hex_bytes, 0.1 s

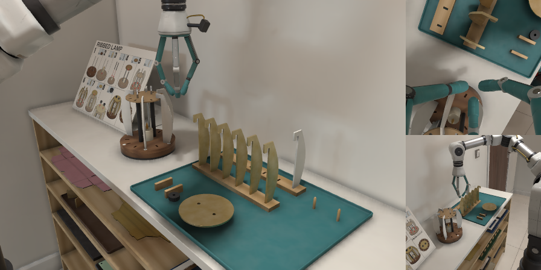R -68 260 906, 1 100 1, -84 1 -55, 16, tips 0 -15 200, 13 7 199, -12 7 199. Base. Camera 478, 0 39 92, 100 1 0

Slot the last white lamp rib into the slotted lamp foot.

9547AF7F8801807619E84800800800800800800800800800800800800
